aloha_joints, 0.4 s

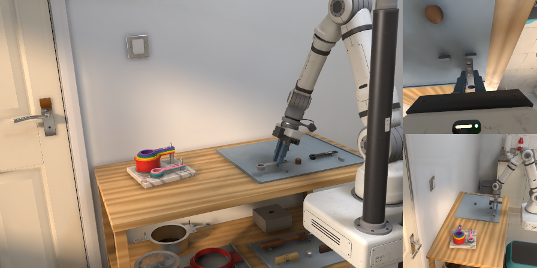R joints -8 16 135 43 33 -119, 413 137 57, 0 38 -92, -100 1 0, 17. Torso joints 404. Base. Camera -833 854 571, 91 -32 -27, -34 -94 -6
[-0.144, 0.274, 2.361, 0.759, 0.583, -2.076, 0.15, 0.404, 0.000, 0.000, 0.000]

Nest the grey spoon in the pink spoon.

[-0.326, 0.320, 2.171, 0.665, 0.640, -1.810, 0.09, 0.404, 0.000, 0.000, 0.000]
